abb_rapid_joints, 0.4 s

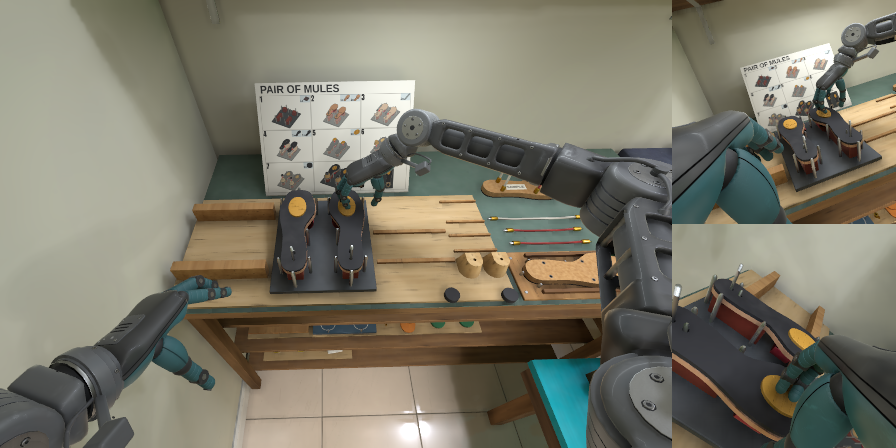R joints 62 81 -68 87 115 -57 -51, 531 -477 979, 2 2 -100, 69 72 2, 50, tips 15 13 125, 24 78 125, 6 78 124, -10 40 66. L joints 36 7 -28 120 50 -93 19, 438 -52 1107, -14 -39 -91, -70 69 -19, 96, tips 15 12 123, 21 -106 124, 4 -106 125, -13 -107 122. Torso joints 363. Head -46 50. Camera 213 -56 1523, 44 -46 -77, -72 -69 0
T_ROB_R: MoveAbsJ [61.6,81.1,-67.5,86.7,115.2,-56.9,-51.4], vmax, fine, tool0;
T_ROB_R: g_MoveTo 50.1;
T_ROB_R: Set_thumb [14.9,13.1,124.6];
T_ROB_R: Set_index [24.3,78.2,124.6];
T_ROB_R: Set_middle [6.3,78.2,124.2];
T_ROB_R: Set_ring [-9.7,40.5,66.1];
T_ROB_L: MoveAbsJ [35.8,7.1,-28.2,120.2,49.8,-93.0,19.4], vmax, fine, tool0;
T_ROB_L: g_MoveTo 96.0;
T_ROB_L: Set_thumb [15.0,12.0,123.1];
T_ROB_L: Set_index [21.1,-105.7,124.2];
T_ROB_L: Set_middle [4.0,-106.2,125.3];
T_ROB_L: Set_ring [-12.5,-106.9,121.5];
Set_torso [362.6];
Set_head [-46.4,50.3];

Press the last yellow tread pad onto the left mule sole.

T_ROB_R: MoveAbsJ [60.3,80.4,-68.4,86.4,114.1,-55.7,-51.4], vmax, fine, tool0;
T_ROB_R: g_MoveTo 55.3;
T_ROB_R: Set_thumb [15.1,12.7,124.6];
T_ROB_R: Set_index [22.7,83.0,125.5];
T_ROB_R: Set_middle [6.3,83.0,126.2];
T_ROB_R: Set_ring [-9.7,40.5,66.2];
T_ROB_L: MoveAbsJ [35.9,7.2,-28.0,120.4,50.0,-93.3,19.5], vmax, fine, tool0;
Set_torso [361.3];
Set_head [-46.3,50.3];
